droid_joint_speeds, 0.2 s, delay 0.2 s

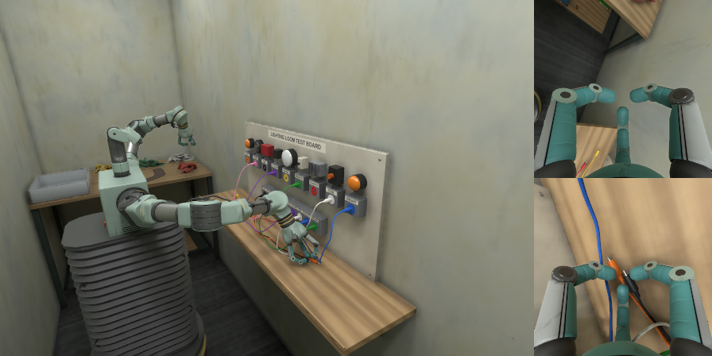R joints 113 64 -123 84 -135 84 55, 564 -587 13, 31 -43 -85, -48 70 -53, 23, tips 0 -20 133, 17 10 133, -17 10 133. L joints 156 57 -127 104 -142 136 39, 438 477 284, 29 51 -81, 40 70 59, 23, tips 0 19 133, 16 -10 132, -17 -10 133. Torso joints 216. Base. Camera -4 -1348 640, 45 84 -31, 88 -48 -4

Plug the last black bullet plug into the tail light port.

[0.02, -0.03, -0.01, -0.06, 0.06, 0.36, 0.27, 0.84, 0.000, 0.000, 0.000, 0.000, 0.000, 0.000, 0.000, 0.000, 0.000, 0.00, 0.00, 0.00, 0.00, 0.00, 0.00, 0.00, 0.84, 0.000, 0.000, 0.000, 0.000, 0.000, 0.000, 0.000, 0.000, 0.000, 0.000, 0.000, 0.000, 0.00]
